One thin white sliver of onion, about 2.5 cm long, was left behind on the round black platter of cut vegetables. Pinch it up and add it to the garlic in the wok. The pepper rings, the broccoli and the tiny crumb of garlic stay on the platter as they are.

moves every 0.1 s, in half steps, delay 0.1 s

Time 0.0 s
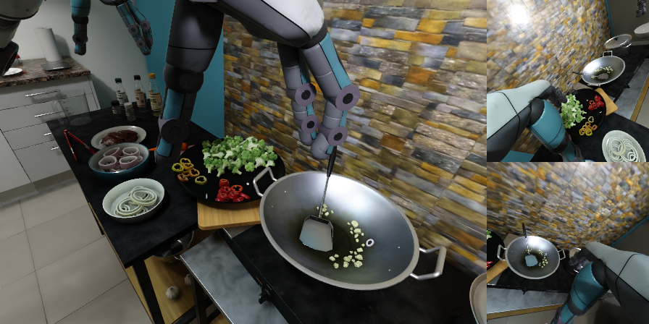C534 R502529301500600500597500525119t521486652i530630654m506630655e467517188 L424529408499600501403500476119t521514652i530370654m506370654e313540442

hold
Li499500500m500502500
Li497500500m500524498
Li494500500m500554482
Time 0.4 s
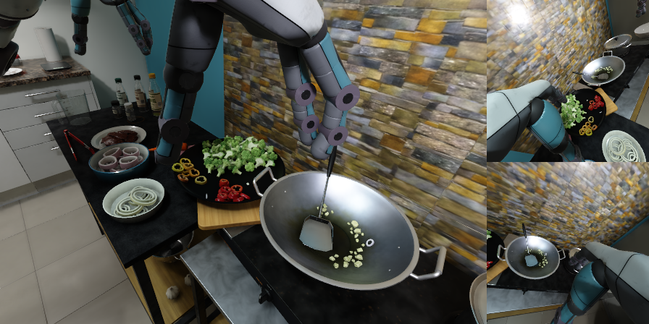C534 R502529301500600500597500524119t521486652i530630654m506630655e467517188 L424529408499600501403500476119t521514652i529370654m506371654e313540442

Li493500499m502567454
Lm503550448
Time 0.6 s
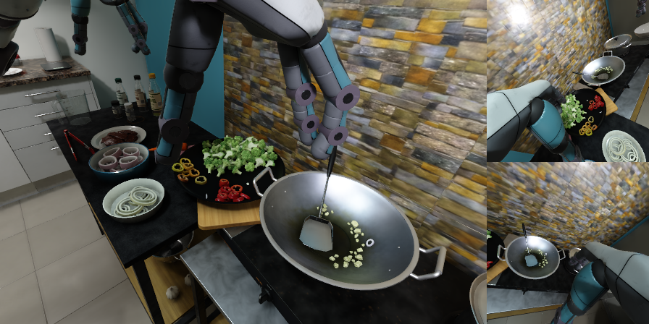C534 R502529301500600500597500524119t521486652i530630654m506630655e467517188 L424529408499600501403500476103t521514652i526371653m505410646e313540442

Lm502523462
Lm501506484
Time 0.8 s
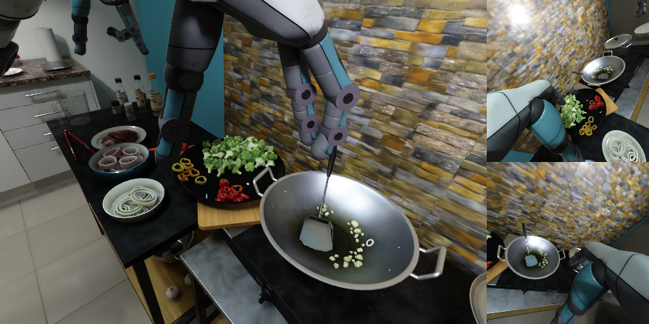C534 R502529301500600500597500524119t521486652i530630654m506630655e467517188 L424529408499600501403500476085t521514652i522374654m508443607e313540442

Lm500502492
Li499501500m500500494
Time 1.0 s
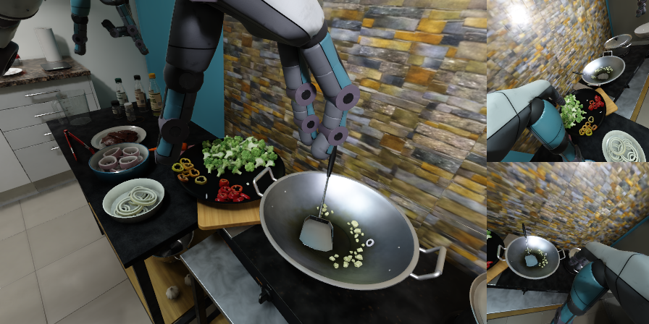C534 R502529301500600500597500524119t521486652i530630654m506630655e467517188 L424529408499600501403500476083t521514652i522375654m508446599e313540442

L505510498t500497501i499504500
L514524498499502502500t500493501i500507500
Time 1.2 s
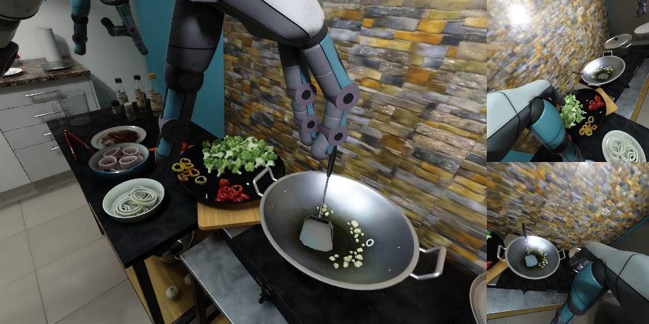C534 R502529301500600500597500524119t521486652i530630654m506630655e467517188 L424529408500600501403500476082t521514652i522377655m508446594e313540442

L527544494498504504500t500490501i500507499
L538558493497506507500t500489501i500507499
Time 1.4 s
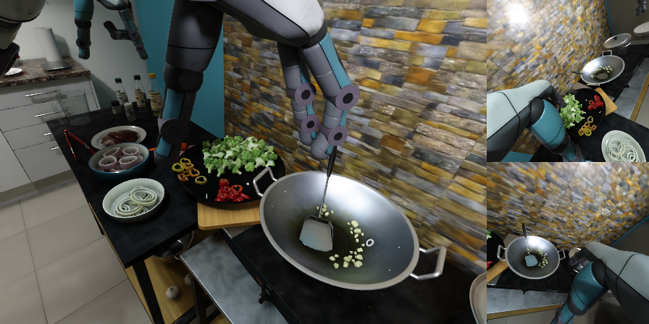C534 R502529301500600500597500524119t521486652i530630654m506630655e467517188 L425532407499600500403499476075t522509653i521382656m508445593e314541442

L548574491496508509500t500490500i500507499
L553586489495512511500t500489500
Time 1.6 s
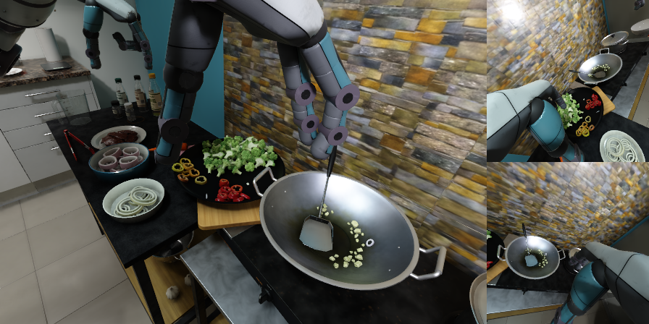C534 R502529301500600500597500524119t521486652i530630654m506630655e467517188 L429539407496600499402496479066t522502653i522387655m508445593e315541442

L556596488494514513500t500489500i500505500
L559600487493514515500t500497500i500505500m500500499
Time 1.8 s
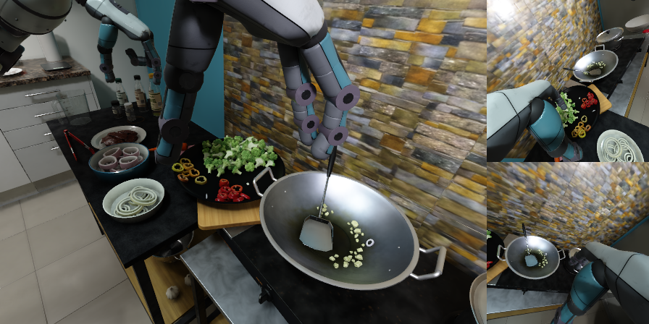C534 R502529301500600500597500524119t521486652i530630654m506630655e467517188 L435548405491600498402491483057t522496653i522391654m508445593e317540442

L560602488493516516500t500487500i501517500m500500497
L559604487493516516500t500499500i500501500m501500500
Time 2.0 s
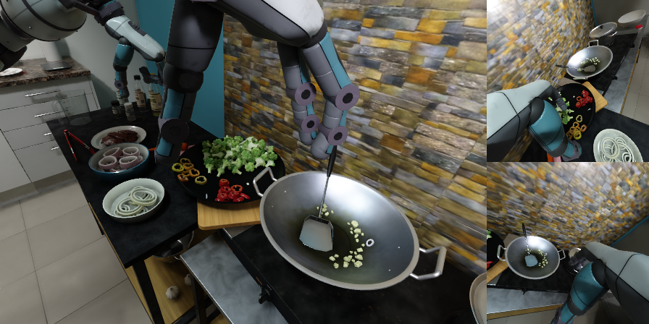C534 R502529301500600500597500524119t521486652i530630654m506630655e467517188 L440558404485599496402485488052t522492653i522394655m508445593e320537442

L558604489493518516500t500494500i500504500m501500500
L556604488493518516500t500504500i499492500m500500501e566466495
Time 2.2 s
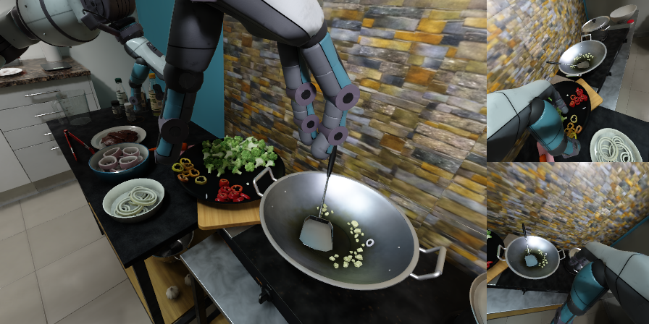C534 R502529301500600500597500524119t521486652i530630654m506630655e467517188 L446568403478598495403478494045t522487654i522399655m509446592e324532441

L553606489493516516500e573470494
L553608489493516516500e579476494
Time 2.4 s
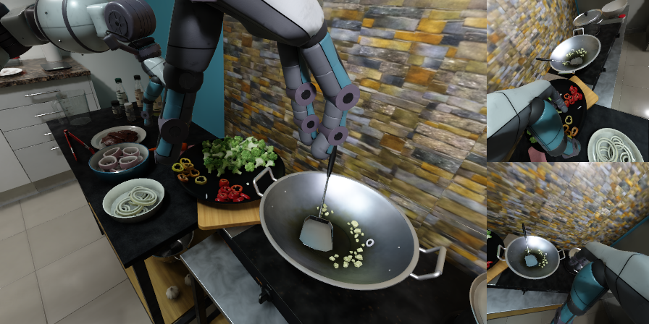C534 R502529301500600500597500524119t521486652i530630654m506630655e467517188 L451578402472596494404472501047t522488654i522397655m509445592e330528441

L548606491493514515500
L544602491494514513500
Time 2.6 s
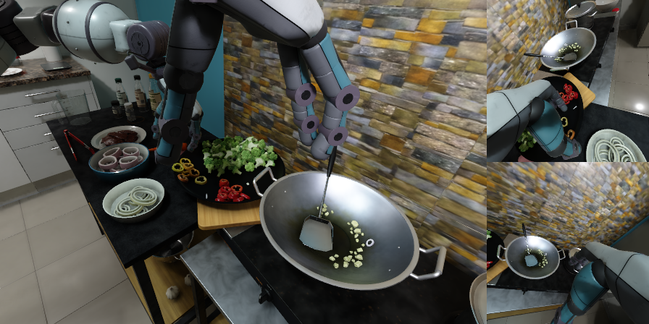C534 R502529301500600500597500524119t521486652i530630654m506630655e467517188 L456589401465594494406466507050t522490654i521394655m508445592e339525440

L536596492495512511500
L534588493494510508500
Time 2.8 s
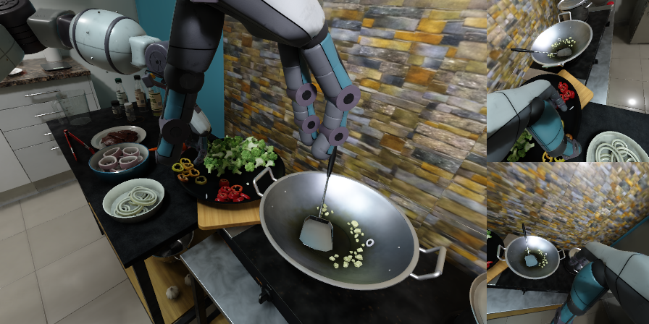C534 R503529301500600500597500524119t521486652i530630654m506630655e467517188 L459599400460592494409461512050t522490654i521394655m508445592e347523439

L528576495495508506500
L523568497498506505500
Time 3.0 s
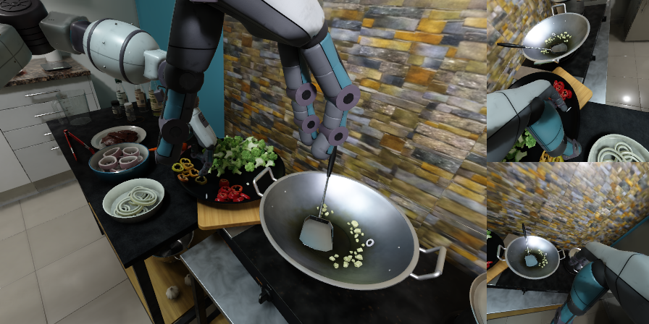C534 R503529301500600500597500524119t521486652i530630654m506630655e467517188 L462608399457590494411458516050t522490654i521394655m508445592e354523438

L517558497498504504500
L512550497
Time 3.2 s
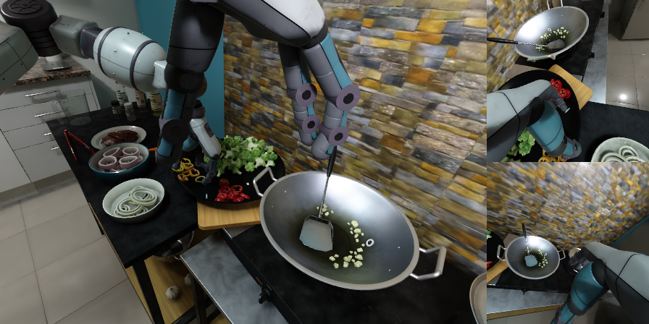C534 R503529301500600500597500524119t521486652i530630654m506630655e467517188 L464615399454589494412456518050t522490654i521394655m508445592e360524438

L509540500
L506532501
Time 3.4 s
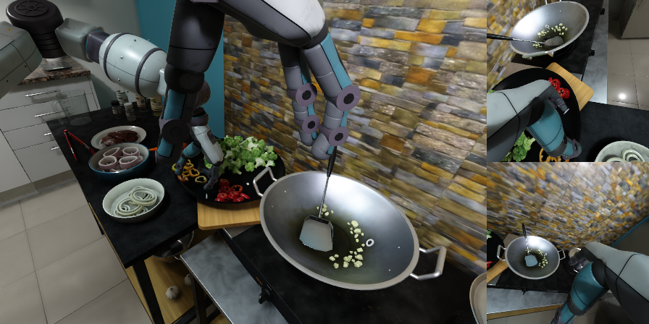C534 R503529301500600500597500524119t521486652i530630654m506630655e467517188 L466619398454589494412456519050t522490654i521394655m508445592e363525437

L504518500
L501508498
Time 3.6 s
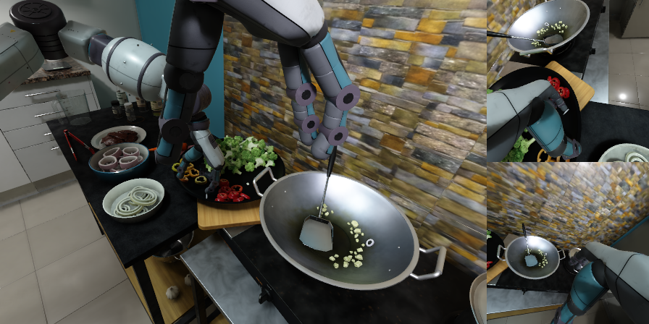C534 R502529301500600500597500524119t521486652i530630654m506630655e467517188 L466622399454589494412456519050t522490654i521394655m508445592e365526437

hold
L500500500
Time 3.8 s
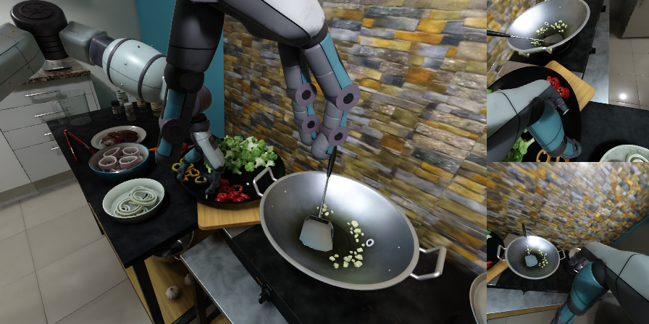C534 R503529301500600500597500524119t521486652i530630654m506630655e467517188 L466623398454589494412456519050t522490654i521394655m508445592e365526437

hold
hold
L502504501
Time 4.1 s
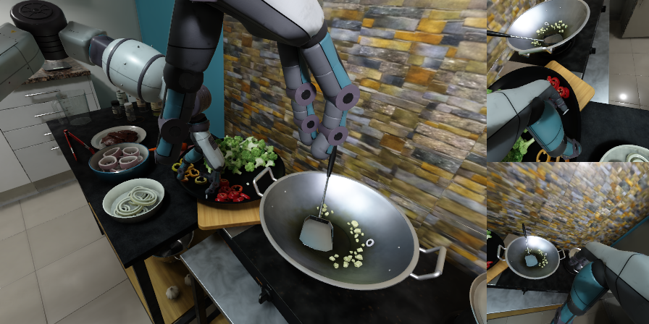C534 R502529301500600500597500524119t521486652i530630654m506630655e467517188 L466623399455589494412456519050t522490654i521394655m508445592e365526437

L502508501501500498500
L502510501
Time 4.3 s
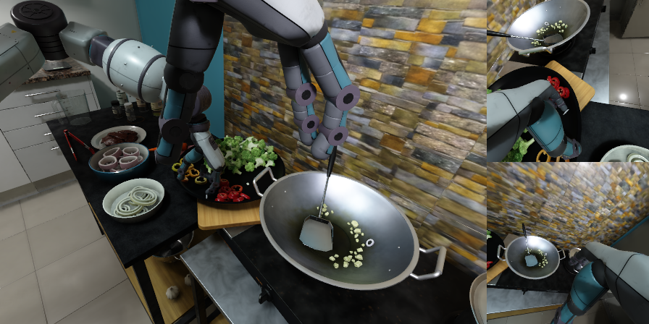C534 R502529301500600500597500524119t521486652i530630654m506630655e467517188 L467623399455589494412456519050t522490654i521394655m508445592e365526437

L500508500
L502508501
